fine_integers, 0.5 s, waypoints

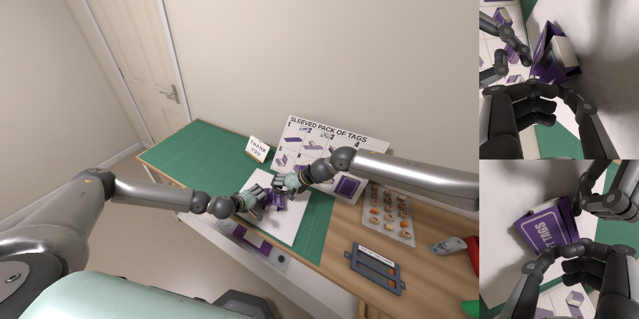R 568 -64 69, 12 48 -87, 22 84 50, 0, tips 0 0 145, 23 11 108, 0 12 109, -23 11 108. L 529 14 41, 62 -50 -60, -47 38 -80, 0, tips 0 1 145, 23 -11 108, 0 -12 109, -23 -11 108. Base. Camera 135 18 666, 70 15 -70, 21 -98 0
56805,-6394,6892,3847,29574,7881,0,0,6,14506,2303,1086,10810,0,1152,10866,-2303,1075,10835,52910,1380,4085,-10873,22627,-11261,0,0,61,14529,2303,-1077,10846,0,-1163,10859,-2303,-1078,10846,0,0,0

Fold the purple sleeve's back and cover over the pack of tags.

56815,-6154,6739,3860,29569,7880,3,0,80,14426,2303,1070,10826,0,1141,10874,-2303,1097,10877,52965,1167,4105,-10873,22626,-11270,26,0,-157,14449,2303,-1087,10838,0,-1152,10863,-2303,-1087,10838,0,5,-2
